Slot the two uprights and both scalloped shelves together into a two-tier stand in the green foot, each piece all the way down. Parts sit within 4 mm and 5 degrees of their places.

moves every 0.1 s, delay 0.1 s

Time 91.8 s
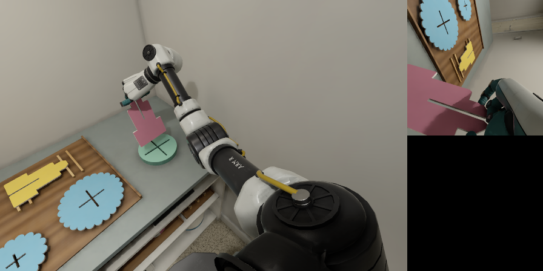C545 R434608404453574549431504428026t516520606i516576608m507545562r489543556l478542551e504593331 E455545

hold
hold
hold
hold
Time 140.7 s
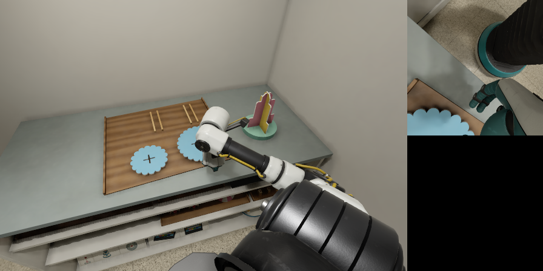C545 R508648369478575563524566429043t515518624i523576625m506576625r490540566l479539560e570610307 E455545

R495524513498500499500
R496520512
R496515510
R496509508
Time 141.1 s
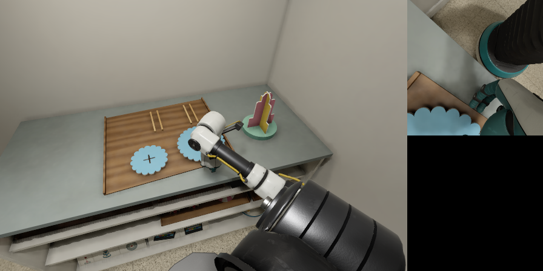C545 R507658374479577561525564428043t515518624i523576625m506576625r490540566l479539560e559619304 E455545

R496504508
R496501509
R496501509
R495500511
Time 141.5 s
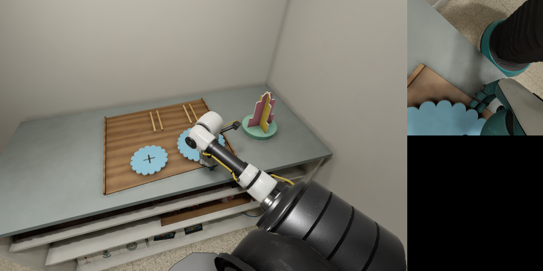C545 R506660378479577561525564428043t515518624i523576625m506576625r490540566l479539560e553621305 E455545

R494499514
R494498515500500500500
R494497512
R495496511
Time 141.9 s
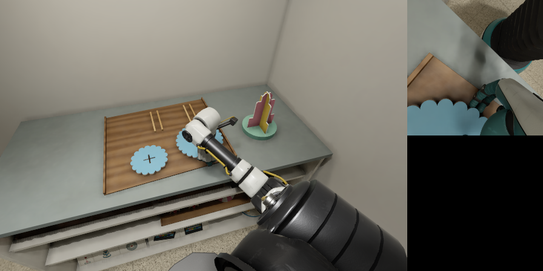C545 R504660384479577560525564427043t515518624i523576625m506576625r490540566l479539560e547621308 E455545

R495496510
R496497511
R495498512
R495500514
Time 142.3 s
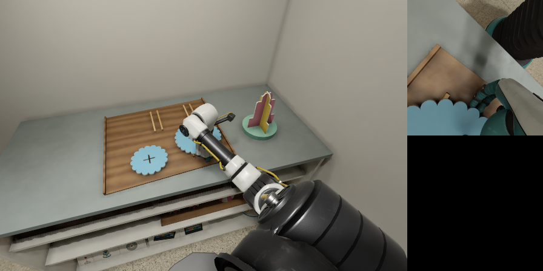C545 R502660389479577560525564427043t515518624i523576625m506576625r490540566l479539560e543620310 E455545

R494502514
R494501513
R495499511
hold
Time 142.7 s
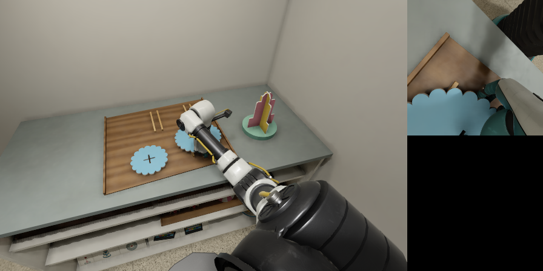C545 R500660395479577560525564427043t515518624i523576625m506576625r490540566l479539560e536619314 E455545

R499499502
hold
hold
R500500498503500501500t500503500m500499500l500500499
R501500494506500501500t500508499i500497500m500497500r500500499l500500498
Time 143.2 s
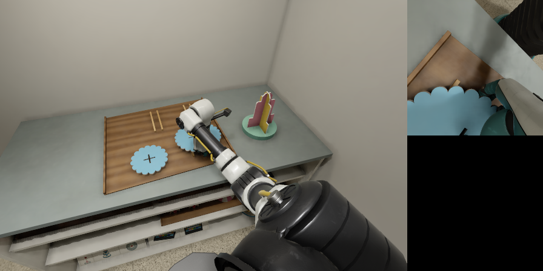C545 R499660396479577560525564427044t515518624i523577625m506576625r490540566l479539560e534618315 E455545

R502500493507500502500t501513498i500494499m500495499r500500497l501500497
R502500494506500502500t501512498i500494499m500495499
R502499495506500502500t501512498i499492499m500494499r500500497l501500497
R501499495507500502500t500506499i500495500m500496500r500500497
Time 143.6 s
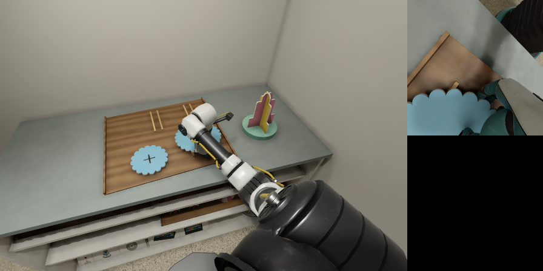C545 R500661394477572566524570432026t516529623i523572624m506570624r490540563l479539557e540620311 E455545

R501499495507500502500t500507498i500494499m500495499r500500497l500500498
R501499495506500502500t500503500i500496500m500497500r500500497l500500498
R501500495506500502500t499494503i500499501m500499502r500501505l500500505
R500500495506500502500t499494503i501495501m500499502l500500505
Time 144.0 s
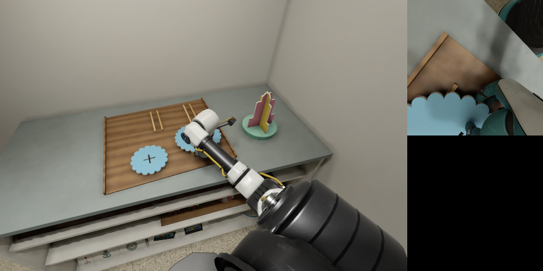C545 R501661392475565572521576439011t516538621i523564624m506564623r491540560l479539554e545622307 E455545

R500500495507500502500t499498502i501498501m500498501
R501500495507500503500t500502501i500496501m500496501
R501500494509500503500t500504500i500496500m500496500
R502499493512500504500t500504500i500494500m500496500
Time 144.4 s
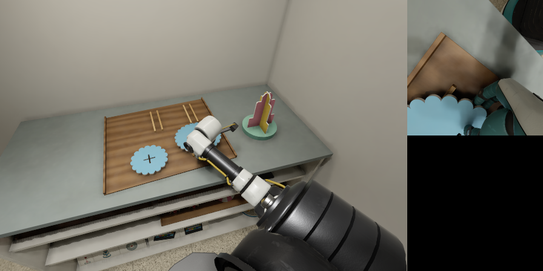C545 R501661391473557578519582447013t515533624i524562626m506561625r491541565l479539559e550623302 E455545

R502497492516500505500t500505500i500494500m500495500
R502495492518500506500i500494500m500496500
R502494492518499507500t500504500i500494499m500495500
R502493492518499507500t500504499i499497499m500498499
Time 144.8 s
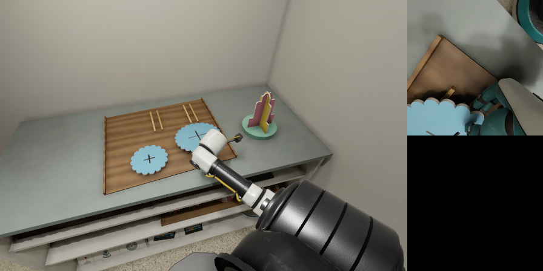C545 R502660389470538588513593465003t515537625i524555626m506556626r491541566l479539559e558625293 E455545

R502492493518500506500t501511496i498495498m500497498r499500498l500500498
R501492493517500505500t502518493i498493497m500494496r499500497
R501491494517500505500t502518493i498492497l501500497
R501490494517500506500t502518493i498491497m499493497r500500497
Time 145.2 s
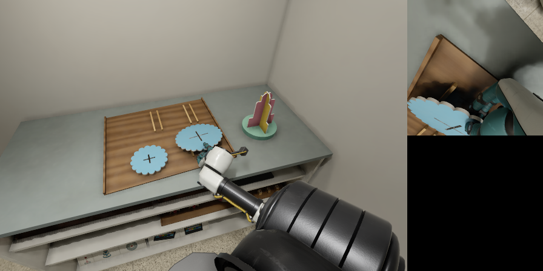C545 R503656387468512594504599488001t515538624i524554626m506555625r490541564l479539558e564626283 E455545

R500488494515500505500m499493497r500500497l501501498
R501485494514500505500l500500498
R501480495512500504500r500501497l500500498
R500478495510499503500
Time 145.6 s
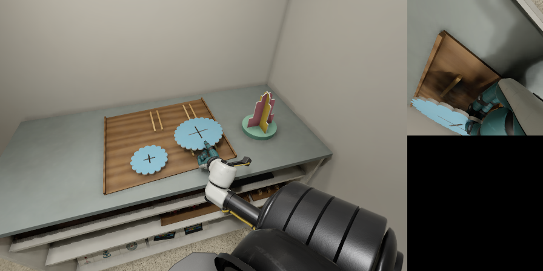C545 R504650384468489594496599510000t515538624i524553626m506554625r490540561l479540555e567626276 E455545

R499484497506499502500r500501497l500501498
R499494499503500501500
hold
Rr500501498l500501498
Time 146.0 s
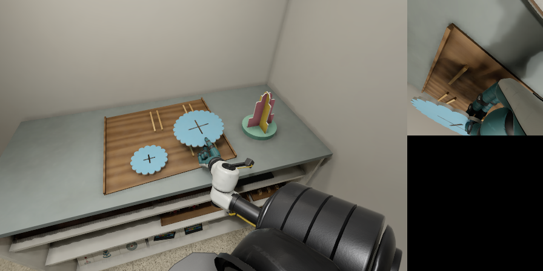C545 R504644383468480592493598519000t515538625i524553626m506554625r490541558l478540553e570624276 E455545

R498497500
R493486503499500501500
R487473506498499503500
R479459509497497505500
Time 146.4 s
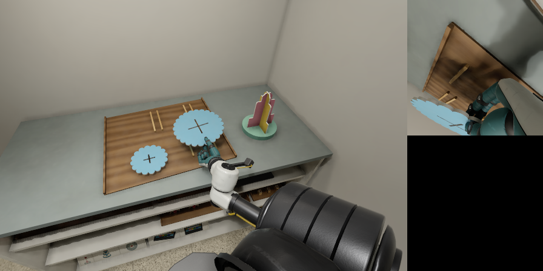C545 R503643384468479592493598519000t515538625i524553626m506554625r490542556l478541551e570624276 E455545

R474452510495496505500
R470449510493494505500
R469449509491493504500
R468448508491493504500
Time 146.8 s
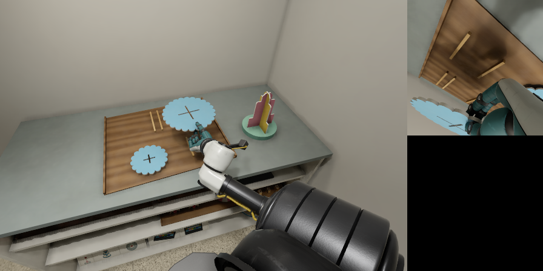C545 R494625387464484592485598512000t515538625i524553626m506554625r490542556l478541551e567623287 E455545

R470450507492493503500
R474456504493494502500
R479464502495495502500
R488480500497497501500
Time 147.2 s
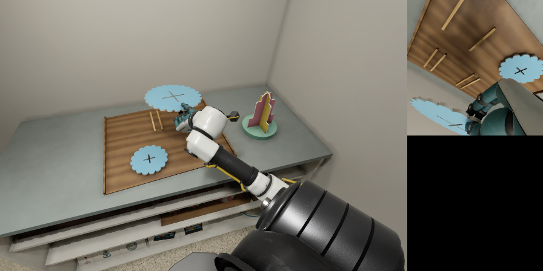C545 R482605390456493589480598498000t515538624i524553626m506554625r490542556l478541551e559619303 E455545

hold
Rt502519493m500494498r500501500
hold
hold
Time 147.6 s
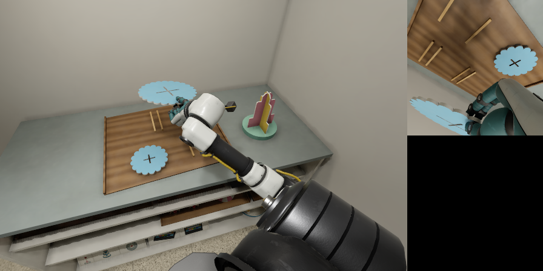C545 R479601390453495588479598495000t515539625i524553626m506554625r490542556l478541551e556618307 E455545

hold
B499498498
B498493491
B495486482
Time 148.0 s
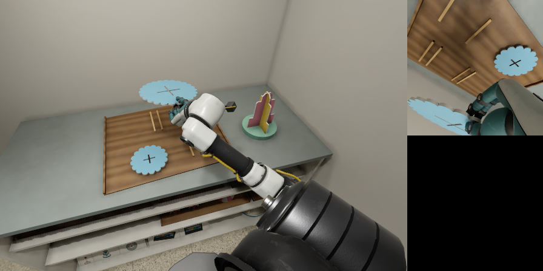C545 R479601390453495588479598495000t515539625i524553626m507555625r490543556l478541551e557618307 E455545

B493478473
B490471465
B488466457
B487464454
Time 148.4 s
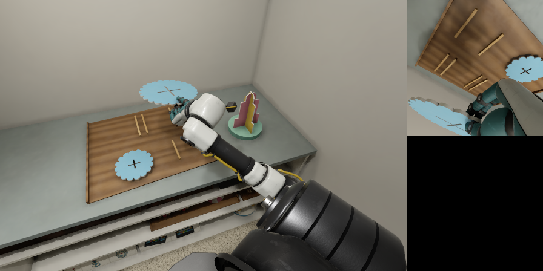C545 R480601391453495588479598495000t515539625i524553626m507555625r490543556l478541551e559618308 E455545

B487462452
B486461451
B487463452
B488466456
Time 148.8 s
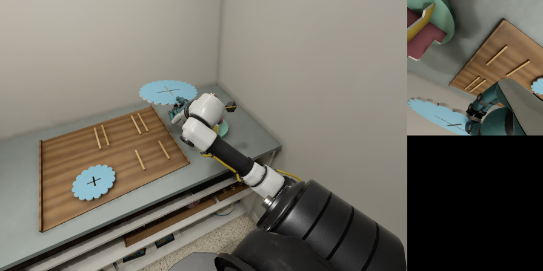C545 R479601390453495588479598495000t515539625i524553626m507555625r490543556l478541551e556618307 E455545

Rt503519492 B490470463
B492476470
B494483478
B497491488
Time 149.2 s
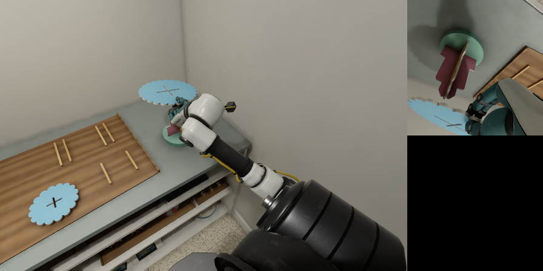C545 R478601390453495588479598495000t515539624i524553626m507555625r490543556l478541551e555619306 E455545

hold
hold
hold
hold
